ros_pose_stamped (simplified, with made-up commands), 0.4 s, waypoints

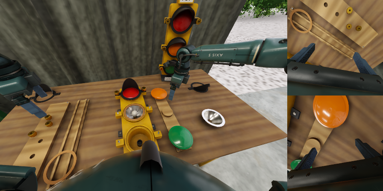R 528 -149 944, -1 1 -100, 87 -49 -1, 110. L 330 396 1035, 0 -1 -100, 79 61 -1, 110. Base. Head 3 44. Camera 111 4 1306, 72 4 -69, 5 -100 0
right_pose: {position: {x: 0.5280, y: -0.1486, z: 0.9442}, orientation: {x: -0.863, y: -0.506, z: 0.003, w: 0.006}}
right_gripper: {position: 0.1100}
left_pose: {position: {x: 0.3305, y: 0.3955, z: 1.0351}, orientation: {x: 0.439, y: 0.899, z: -0.004, w: 0.002}}
left_gripper: {position: 0.1100}
base: {forward: 0.0000, left: 0.0000, turn_left: 0.000}
head: {pan: 0.053, tilt: 0.767}

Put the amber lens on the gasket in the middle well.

right_pose: {position: {x: 0.5773, y: -0.0786, z: 0.9170}, orientation: {x: -0.894, y: -0.449, z: 0.001, w: 0.004}}
left_pose: {position: {x: 0.3192, y: 0.4481, z: 1.0302}, orientation: {x: 0.439, y: 0.898, z: -0.004, w: 0.001}}
base: {forward: -0.0001, left: 0.0000, turn_left: 0.000}
head: {pan: 0.053, tilt: 0.765}
